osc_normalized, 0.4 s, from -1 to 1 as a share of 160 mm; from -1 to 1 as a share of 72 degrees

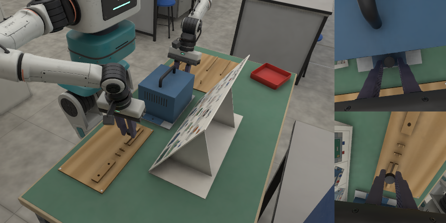R 383 -298 62, -5 25 -97, -98 -19 0, 22. L 374 69 22, 1 -26 -97, -100 -3 0, 34. Base. Camera 769 -787 686, -35 68 -65, 87 50 5

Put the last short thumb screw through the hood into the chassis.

[-0.008, 0.632, -0.015, -0.001, 0.005, -0.093, 1.00, 0.000, 0.000, 0.000, 0.000, 0.000, 0.000, 0.47, 0.000, 0.000, 0.000]
